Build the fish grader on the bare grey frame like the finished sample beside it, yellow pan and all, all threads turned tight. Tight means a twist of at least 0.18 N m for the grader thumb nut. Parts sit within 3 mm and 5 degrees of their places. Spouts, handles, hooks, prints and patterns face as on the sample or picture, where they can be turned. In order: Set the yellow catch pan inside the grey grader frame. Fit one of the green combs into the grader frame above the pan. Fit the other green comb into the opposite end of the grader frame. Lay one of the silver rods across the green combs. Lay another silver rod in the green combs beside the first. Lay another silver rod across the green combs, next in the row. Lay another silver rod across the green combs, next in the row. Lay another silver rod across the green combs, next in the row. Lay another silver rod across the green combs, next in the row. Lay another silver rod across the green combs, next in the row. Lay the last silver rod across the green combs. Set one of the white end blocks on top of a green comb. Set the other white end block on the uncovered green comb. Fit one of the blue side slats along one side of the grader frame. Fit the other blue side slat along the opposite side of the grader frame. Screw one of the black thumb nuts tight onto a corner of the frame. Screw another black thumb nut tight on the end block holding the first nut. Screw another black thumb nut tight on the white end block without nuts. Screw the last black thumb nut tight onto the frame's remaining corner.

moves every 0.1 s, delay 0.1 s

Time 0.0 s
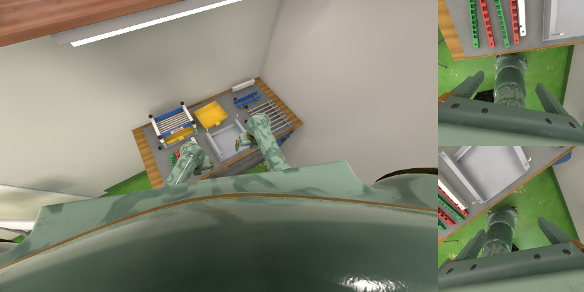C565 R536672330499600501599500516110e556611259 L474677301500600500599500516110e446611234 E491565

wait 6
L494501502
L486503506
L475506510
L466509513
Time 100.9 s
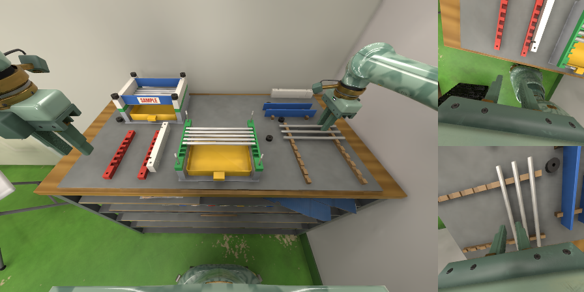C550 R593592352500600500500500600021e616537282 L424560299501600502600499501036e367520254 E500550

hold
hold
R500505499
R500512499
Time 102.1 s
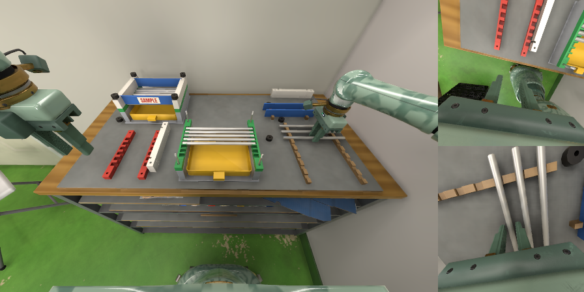C550 R593607352499600501500499600021e616544283 L424560299501600502600499501036e367520254 E500550

hold
R500499500500500500487
hold
hold
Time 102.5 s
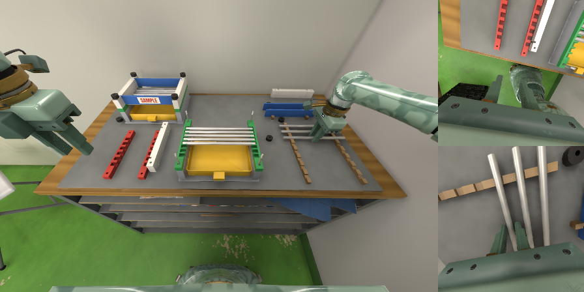C550 R593607352499600501500499600011e616544283 L424560299501600502600499501036e367520254 E500550

hold
hold
R500499499500500500497
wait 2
R500491500
R500481500e501488500
R500470499
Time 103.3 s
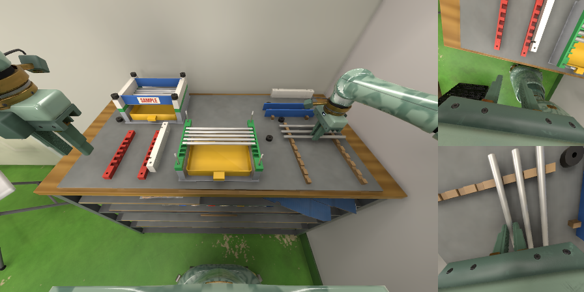C550 R593604352499600501500499600011e616542282 L424560299501600502600499501036e367520254 E500550

R499462499
R494458498501500500500
R487458496502500500500
R476463493504500499500
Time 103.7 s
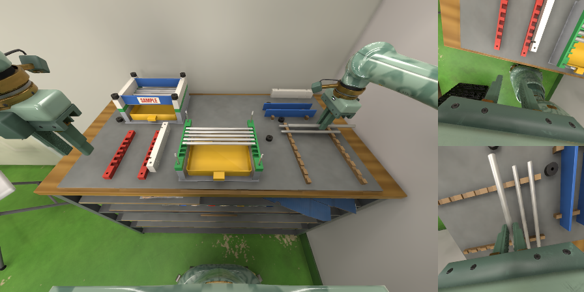C550 R590587351499600503500497600011e617534282 L424561299501600502600499501036e367520254 E500550

R466471491507500499500
R458482489509500500500
R453492488510500501500
R450497488510500501500
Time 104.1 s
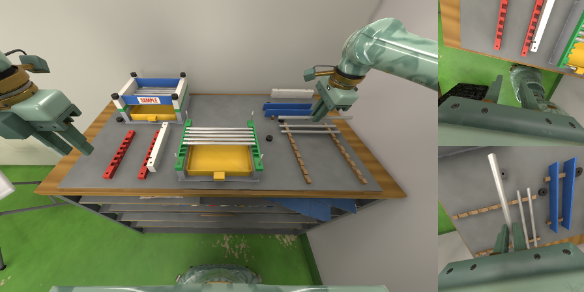C550 R573578346500599516500484599011e617531281 L424561299501600502600499501036e367520254 E500550

R449500487510500500500
R449500487510500500500e489494511
R450500487511499500500
R450500487511499500500
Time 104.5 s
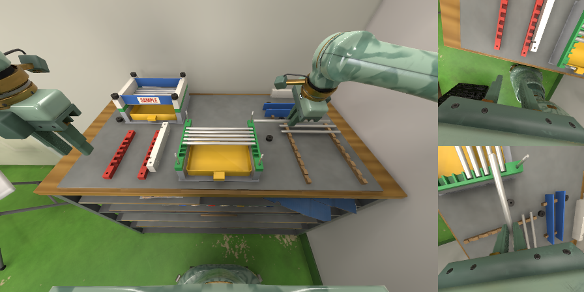C550 R551578341500595531500469595011e613528285 L424560298501600502600499501036e367520254 E500550

R449500487510500500500
R449500486510500501500
R450500486510500501500
R450500487510500500500
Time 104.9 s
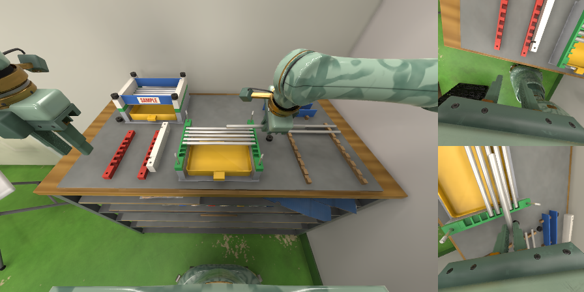C550 R526579334501588547500453588011e600525295 L424560299501600502600499501036e367519254 E500550

R450500487511500500500
R450500486511500500500
R452499487510500500500
R459502489508499500500
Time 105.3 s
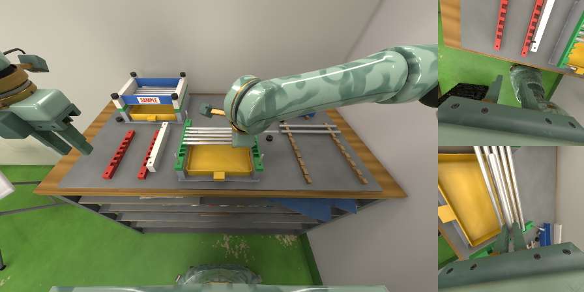C550 R508579329501581559500441581011e578521303 L424560299501600502600499501036e367519254 E500550

R469506491507499501500
R482510495504500501500
R493512498
R499508499
